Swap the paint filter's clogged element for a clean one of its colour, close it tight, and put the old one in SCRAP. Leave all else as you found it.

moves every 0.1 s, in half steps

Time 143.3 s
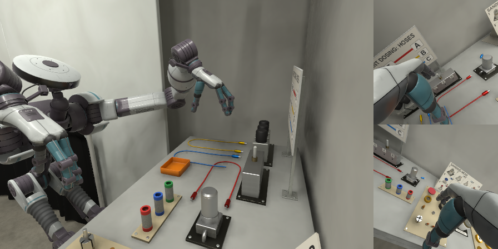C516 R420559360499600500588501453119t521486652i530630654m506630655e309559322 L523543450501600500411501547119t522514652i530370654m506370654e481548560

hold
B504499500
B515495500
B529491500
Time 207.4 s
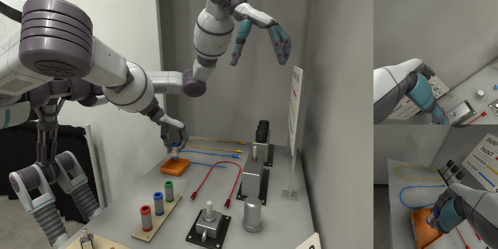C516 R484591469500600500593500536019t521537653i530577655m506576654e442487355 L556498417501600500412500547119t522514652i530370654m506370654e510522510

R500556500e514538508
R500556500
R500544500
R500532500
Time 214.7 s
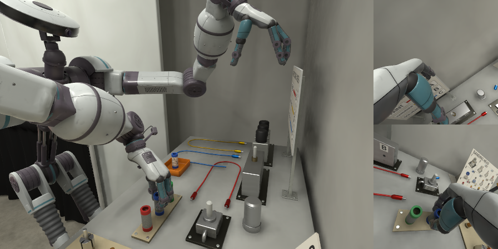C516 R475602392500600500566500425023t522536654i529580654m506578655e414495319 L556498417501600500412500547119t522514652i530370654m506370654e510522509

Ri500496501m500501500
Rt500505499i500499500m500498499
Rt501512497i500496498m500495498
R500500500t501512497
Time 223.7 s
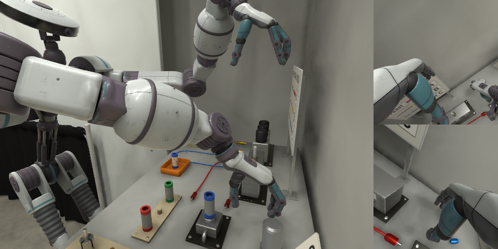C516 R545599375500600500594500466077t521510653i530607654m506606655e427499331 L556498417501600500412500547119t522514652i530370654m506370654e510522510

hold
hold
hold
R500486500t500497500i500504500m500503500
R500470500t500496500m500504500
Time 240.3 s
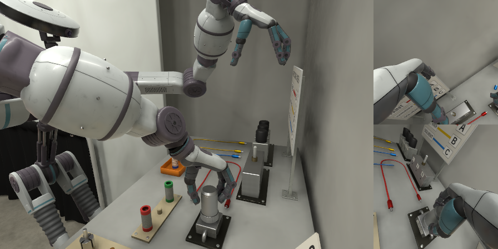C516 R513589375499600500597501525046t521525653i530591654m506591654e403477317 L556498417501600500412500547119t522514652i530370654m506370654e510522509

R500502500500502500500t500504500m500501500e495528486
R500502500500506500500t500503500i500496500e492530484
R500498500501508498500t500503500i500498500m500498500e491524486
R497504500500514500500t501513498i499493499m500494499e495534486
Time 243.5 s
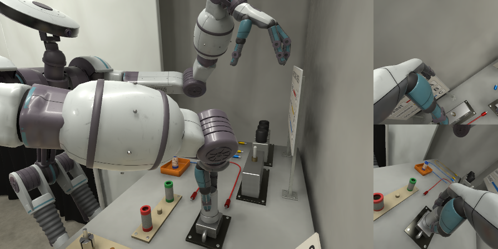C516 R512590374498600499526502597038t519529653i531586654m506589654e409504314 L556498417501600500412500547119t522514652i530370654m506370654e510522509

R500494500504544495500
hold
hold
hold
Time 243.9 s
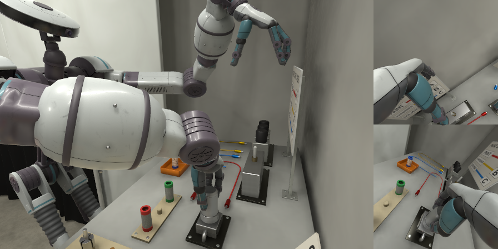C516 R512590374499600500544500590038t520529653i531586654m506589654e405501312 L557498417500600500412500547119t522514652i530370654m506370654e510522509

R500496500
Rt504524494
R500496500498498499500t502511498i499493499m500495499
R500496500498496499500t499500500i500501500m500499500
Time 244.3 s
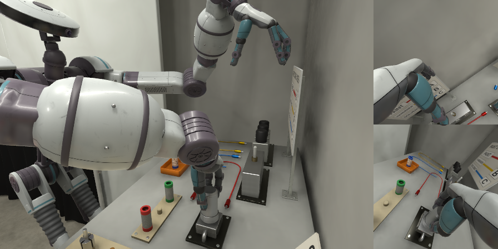C516 R512590374500600500544500590038t520529653i531586655m506589654e404501312 L556498417501600500412500547119t522514652i530370654m506370654e510522509

Rt500499500m500501500
R500498500500496500500
R500498500500494500500t500500499i500501500m500501500
R500500500500490500500t500499500m500502500
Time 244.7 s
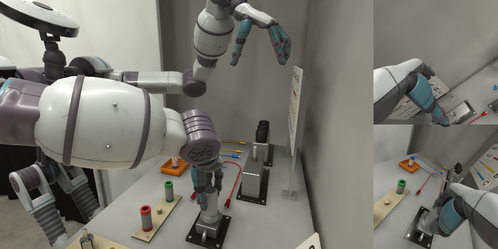C516 R512590374500600500541500591042t520527653i531588655m505591655e405502312 L556498417501600500412500547119t522514652i530370654m506370654e510522509

R500500497500466500500t500498500i500503500m500503500
R501500496500426500500t500497500i500502500
R501502496499396502500t500499500m500500499
R504504498499384502500t500499500i500501500m500499500
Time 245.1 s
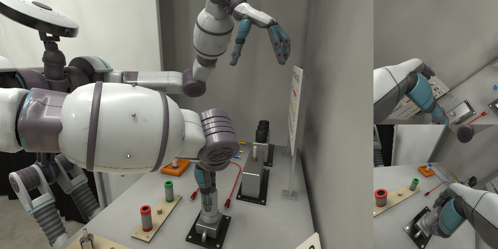C516 R512590373501600500499500600047t520525653i531591655m505593654e413509317 L556498417501600500412500547119t522514652i530370654m506370654e510522509

R504502501499380502500t501500500i499501500e603518586
R503502500498380503500
R503498500496380502500
R503500500494380501500
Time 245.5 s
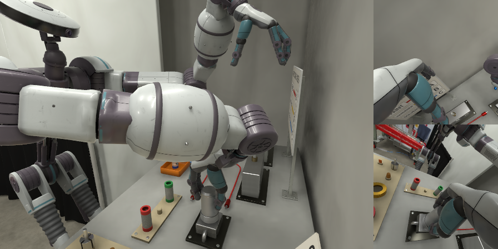C516 R512590373501600501426500568047t521525653i530592655m505592655e431512333 L557498417500600500412500547119t522514652i530370654m506370654e510522509

R504500501494380501500e565482578
R504500501494380501500
R504498501494380501500
R502500501494378501500e517460527
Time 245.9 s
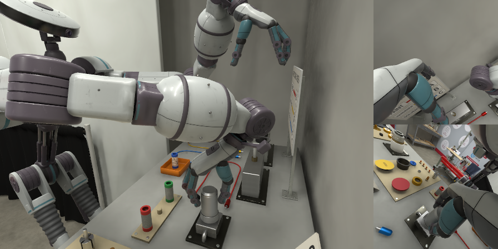C516 R513590373501600502400501492047t521524653i530592655m505592655e439508344 L557498417500600500412500547119t522514652i530370654m506370654e510522509

R503498502494378501500
R502498504496380499500t500500501
R500498503497380500500e481442486
R500500503498380499500
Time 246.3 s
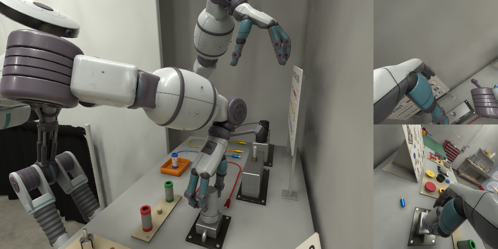C516 R514590373499600501438500421048t521524654i530592655m505592655e438499344 L556498417500600500412500547119t522514652i530370654m506370654e510522509

R500498503498380499500
R499500504500380497500
R499498504500380497500e434454438
R498500503500380497500
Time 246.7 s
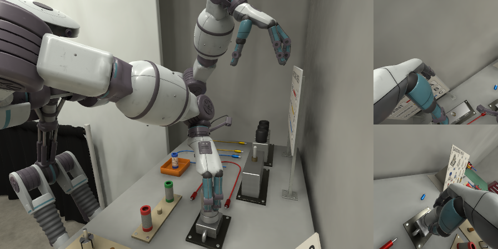C516 R514590374499600500516500401047t521524654i530592655m505592655e429489335 L556498417500600500412500547119t522514652i530370654m506370654e510522509

R496498502501380498500
R495500504501380498500e408486422
R496498502502382497500
R494500501502384497500e410496433
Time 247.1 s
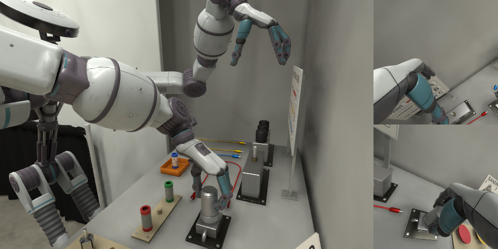C516 R514590375498600498583500444047t521524654i530592655m505592655e413485322 L556498417501600500412500547119t522514652i530370654m506370654e510522509

R496498499504396498500
R496498499504414498500e448486469 Le500496503
R496502502504432498500e470472490
R497500500503440500500
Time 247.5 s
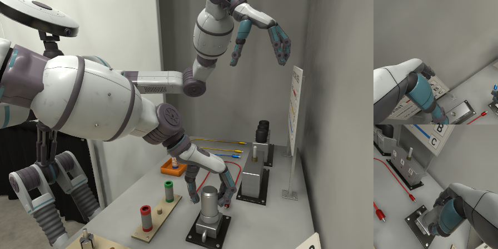C516 R513590375499600499600501502048t521524654i530592655m505592655e403482316 L556498417500600500412500547119t522514652i530370654m506370654e510522510

R500496500503448500500
R500498497503468500500
hold
hold
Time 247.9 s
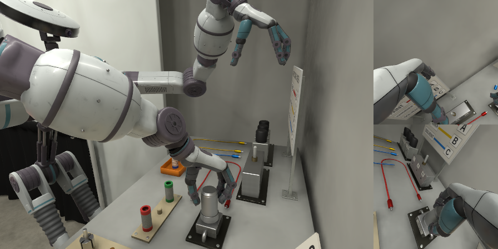C516 R513590375500600499596501526047t521524654i530592655m505592655e402479316 L556498417501600500412500547119t522514652i530370654m506370654e510522510

hold
R500500503t500502500i500498500m500499500
R500502503500502500500t500505500i500495500m500495500e498514493
R499502502500504500500t500506500i500494500m500495500e491524486
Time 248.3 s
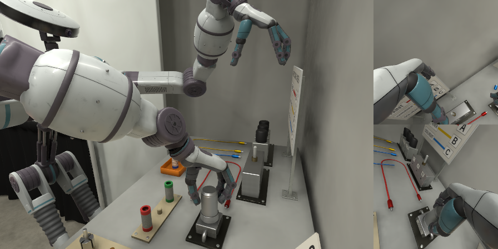C516 R513590375500600499597500526044t522526654i530590655m505591655e402480316 L556498417501600500412500547119t522514652i530370654m506370654e510522510

R498502499500506500500t500506500i500494500m500494500e489526484
R500502497500508500500t500505499i500496499m500498499
R500502500500516500500t501515496i500490497m501495498
R500502500500538500500t502524493i499484496m501491497e499542484
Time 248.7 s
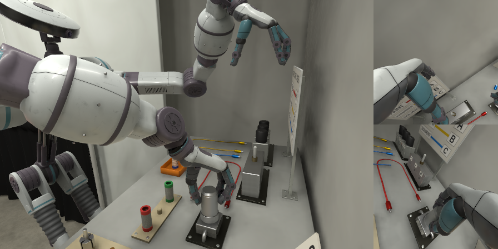C516 R513590375500600500598500520039t521529654i530587655m506589655e401483314 L556498417501600500412500547119t522514652i530370654m506370654e510522509

R501502498500562500500e502564484 Le499498502
R502500497500578500500t503519496i499488497m500492498
R504502498500594500500t503520495i499485496m500491497
R504502498499606502500t502524493i499483495m500490497
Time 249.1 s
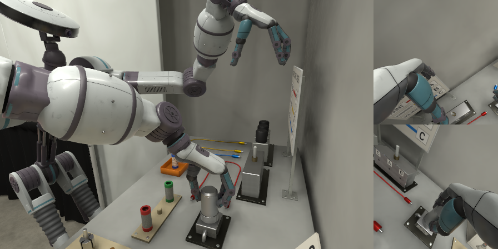C516 R513590375500600501595501470038t523530653i530587655m505589654e405493314 L556498417501600500412500547119t522514652i530370654m506370654e510522510

R502502497497614500500t501525493e584506557
R502500497496618502500m501492498
R501500496496620502500i499484496e595510577
R499500494498620503500
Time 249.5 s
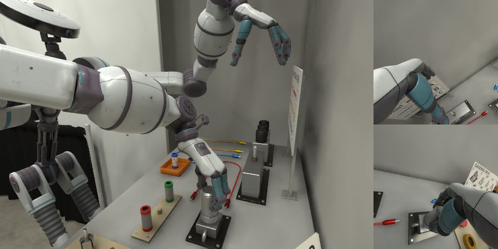C516 R514590374500600501545501410038t523529653i530587654m506588654e421495326 L557498418500600500412500547119t522514652i530370654m506370654e510522510

R499500494498620503500
R498502493498618503500e573508579
R496502495498618503500e565480583
R496500495499618502500e553492569
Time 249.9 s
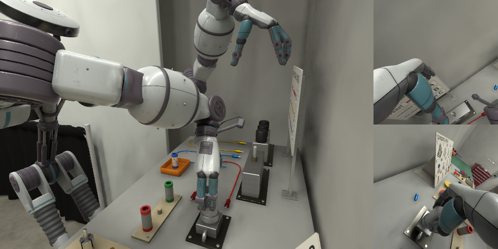C516 R514590374501600500465501406038t523529653i530586654m506588654e435497341 L557498417501600500412500547119t522514652i530370654m506370654e510521510

R494500495499620502500
R494500495500618503500
R494500495500618503500
R492500497502618501500e504544495
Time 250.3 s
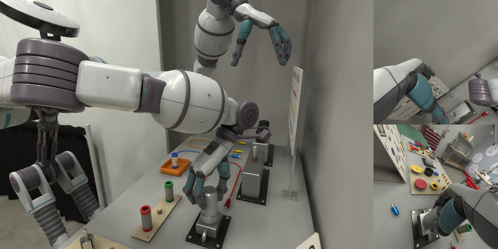C516 R514590373500600499407500462038t523529653i530586654m506587654e441504347 L557498417500600500412500547119t522514652i530370654m506370654e510522510

R491500498502620501500e487534478
R493500500503620500500e473528460
R493500500503618500500
R493498500503618500500
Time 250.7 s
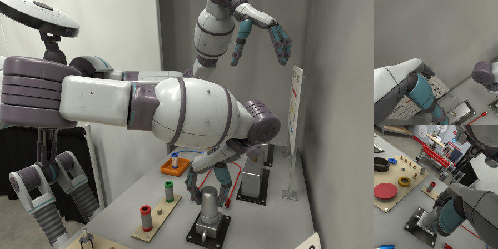C516 R513590373500600499409500542038t522528653i530585654m506587654e436510340 L557498417501600500412500547119t522514652i530370654m506370654e510522510

R494498501503620500500
R496498502502620497500
R496498502502620497500
R498498503504620495500
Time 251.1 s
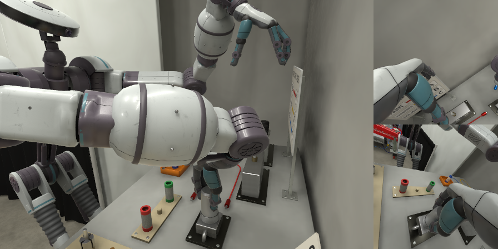C516 R512590373498600498469502595038t520529653i530585654m506588654e422511324 L556498417501600500412500547119t522514652i530370654m506370654e510522510

R499498502504616495500
R500496503504610495500
R500496503504580495500
R500496500504540495500
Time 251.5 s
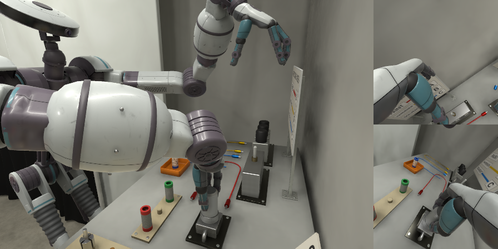C516 R512590374498600499540501592038t520529653i530586654m506589654e406504312 L556498417501600500412500547119t522514652i530370654m506370654e510522510

hold
hold
hold
R500496500498498499500t503517496i500490498m500494498
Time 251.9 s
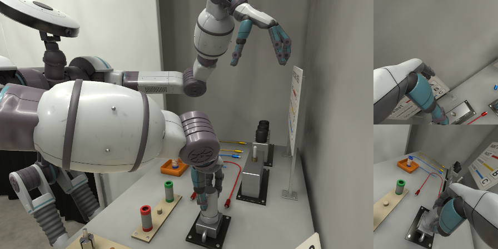C516 R512590374499600500544500590038t520529653i530586654m506589654e404504311 L557498417500600500412500547119t522514652i530370654m506370654e510522510

R500496500498496499500t500504500i500498500m500499500
R500498500498494499500t500499500i499500500m500501500
R500498500500494500500i499500500
R500498500500494500500t499500500i500500499m500501500
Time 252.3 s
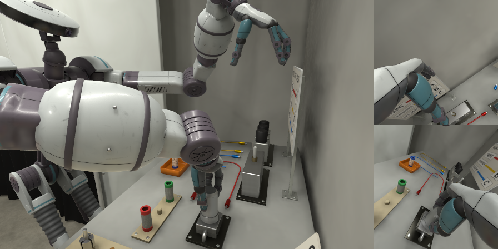C516 R512590374500600500541501591042t520527653i530588655m505590655e405504312 L556498417501600500412500547119t522514652i530370654m506370654e510522510

R501498498500486500500t499499500i500501500
R500500497500452500500t499497500i500503500m500503500
R500502497500416500500i500503500
R502504497500392500500
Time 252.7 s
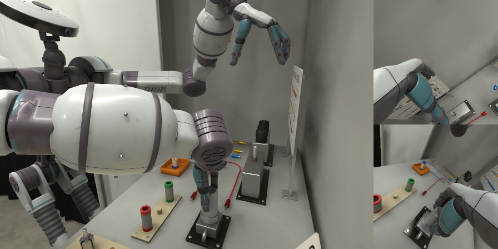C516 R512590374500600500512500599047t520525653i530591655m505593655e410509315 L556497417501600500412500547119t522514652i530370654m506370654e510522510

R504502498499384502500t501499500m500499500
R504502498498382503500e603510589
R503500500496380502500
R503500500496380502500t501500500
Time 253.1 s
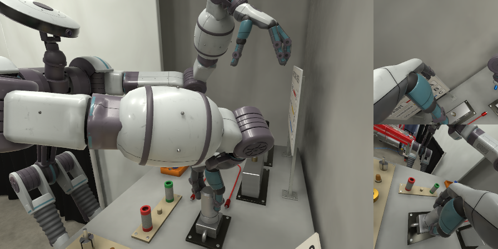C516 R512590373501600501437500578047t520524653i530592654m505592655e428513330 L557498417500600500412500547119t522514652i530370654m506370654e510522510

R503500500496380502500
R503502500494380501500e557478572
R503502500494380501500
R504498501494378501500e529436549
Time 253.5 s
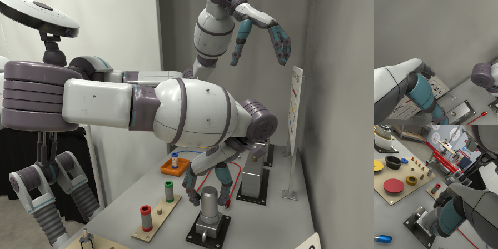C516 R513590373501600502400501506047t521524653i530592654m505592655e439510343 L557498417501600500412500547119t522514652i530370654m506370654e510521510

R503500502494378501500
R503496502496380499500e502432514
R500500503496380499500
R502500501496380499500
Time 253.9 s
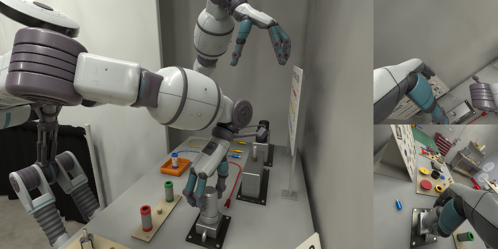C516 R514590373500600501428500431048t521524653i530592654m505592655e440498346 L557498418500600500412500547119t522514652i530370654m506370654e510522510

R502500501498380499500e464442468
R500498503498380499500e451454452
R498498503500380497500
R496498505500380497500
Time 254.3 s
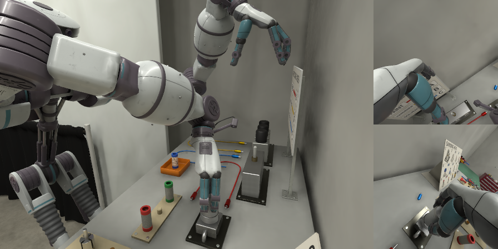C516 R514590374499600500502500400048t521524653i530592654m505592655e431489338 L556498417500600500412500547119t522514652i530370654m506370654e510522510

R498498503501380498500
R496500502501380498500
R496500502502380497500e405490420
R494500501502382497500
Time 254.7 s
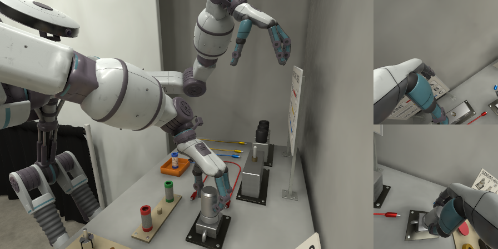C516 R514590374498600499574500433048t521524653i530592654m505592655e416485324 L556498417500600500412500547119t522514652i530370654m506370654e510522510

R494498501504386498500e414496439
R494498501504402498500
R497498500504420498500
R497500500504434498500e471482489
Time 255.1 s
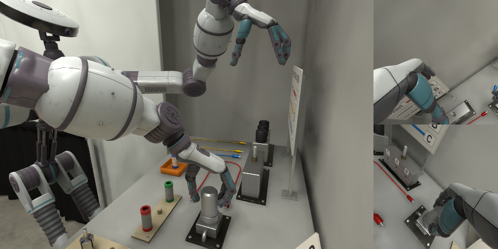C516 R513590375499600498600501495048t521524653i530592654m505592655e404484315 L556498417501600500412500547119t522514652i530370654m506370654e510522510

R497500500503440500500
R498498499503454500500
hold
hold
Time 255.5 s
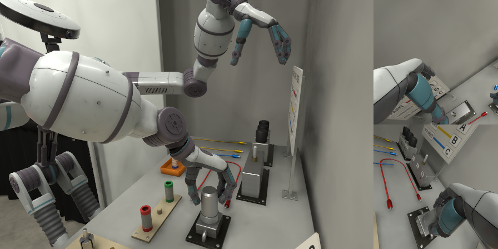C516 R513590374499600499597501526048t521524653i530592654m505592655e402480315 L556497417501600500412501547119t522514652i530370654m506370654e510522509

hold
hold
R502502501t500503500i500498500m500497500e495508494
R502504501500502500500t500506500i500496500m500494500e496522489
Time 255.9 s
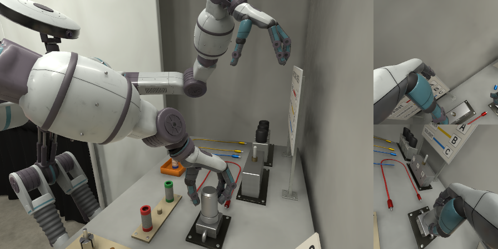C516 R513590375499600500597501526046t521524653i530591654m505591655e402481315 L556498417501600500412500547119t522514652i530370654m506370654e510522509

Ri500496500e494524488
R498500499500504500500t500505500i500496500m501500499e494518491
R497502500500508500500t500504499i500498500m501497499e498518493
R500498500500516500500t501513497i500492498m501493498e493512492
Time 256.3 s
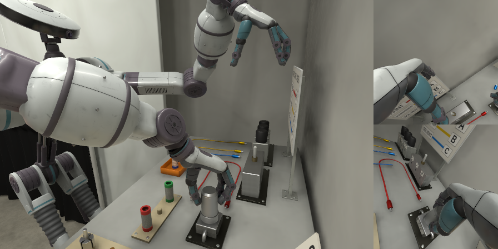C516 R513590375499600500597501523041t521528654i530589655m506590655e401485313 L556498417501600500412500547119t522514652i530370654m506370654e510522509

R500502500500538500500t502522494i499485496m500489497e498542486
R500502500500562500500t503525493i499484496m500488497e505560486 Le499502502
R503498500500578500500
R501500498498592499500
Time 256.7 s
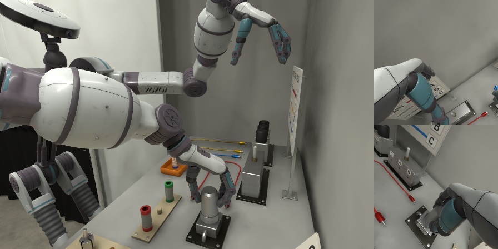C516 R513591375499600501599501486038t522530653i530588654m505588655e402494311 L556497417501600500412500547119t522514652i530370654m506370654e510522509

R503500500497602500500
R504500498497612500500t500523494e584502557
R502500497499618502500
R501500496499620502500
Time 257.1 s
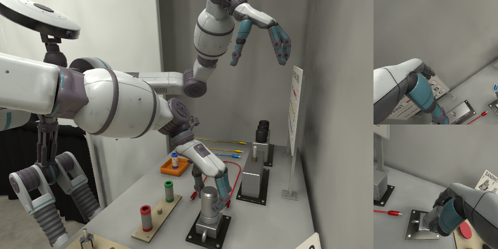C516 R514590375500600502564501423038t523530653i530587654m505588655e416496321 L556498418500600500412500547119t522514652i530370654m506370654e510523509

R502500494498620503500e590522577
R499500494496620505500
R498502496496620505500e577496584
R496502495498620503500e569478585
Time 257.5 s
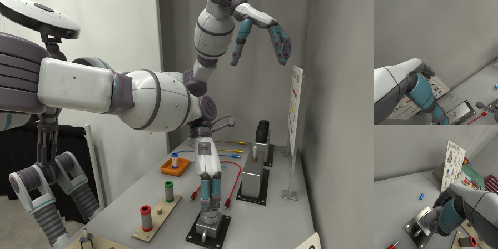C516 R514591374501600501486501401038t523528653i530586654m505587655e432500335 L557498417500600500412500547119t522514652i530370654m506370654e510522509

R496500495498618503500
R496500495499618502500e540534544
R494500495500618503500t500526493m501492497e527542527
R494500495502618501500e518534516
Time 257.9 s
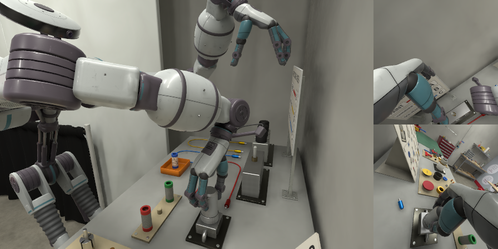C516 R514590373501600500418500443038t522528653i530586654m506587655e440502346 L557498417500600500412500547119t522514652i530370654m506370654e510522509

R494500498502618501500e504532501
R494498498502620501500
R493498500502620501500
R493498500503620500500
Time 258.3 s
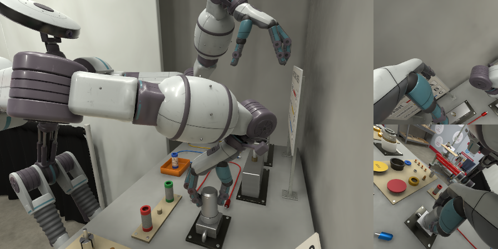C516 R513591373500600499402500521038t521528653i530585654m506587654e439509343 L557498417500600500412500547119t522514652i530370654m506370654e510522509

R494498501503618500500e447514431
R494498501503618500500
R495498504503620500500
R496496502502620497500e402486408
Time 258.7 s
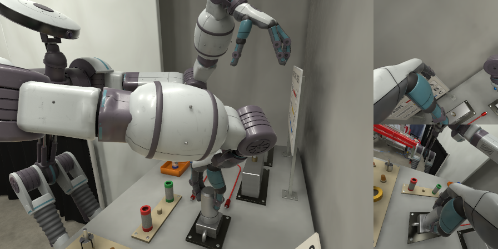C516 R512591373498600498449501586038t519528653i530585654m506588654e427510329 L556498417501600500412500547119t522514652i530370654m506370654e510522509

R498496503504620495500
R498496503504616495500
R499496502504612495500t505526493i500487497m500490497e410448441
R499496502504584495500
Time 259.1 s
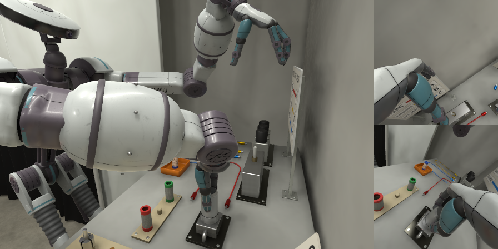C516 R512591374498600499526502596038t519529653i530586654m506588654e409503315 L556498417501600500412500547119t522514652i530370654m506370654e510522509

R499496502502542494500
hold
R500496500
hold
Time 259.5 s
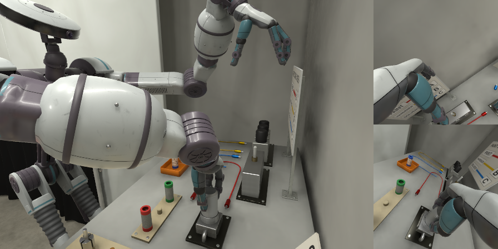C516 R512591374499600500544500590038t520529653i531586654m505588655e405499312 L557498417500600500412500547119t522514652i530370654m506370654e510522509

Rt503518496i499490498m501493498
R500496500500498500500t501505499i500497499m500498499
R500496500500496500500t499500500i500500499m500501500
Rt500499500i500501500
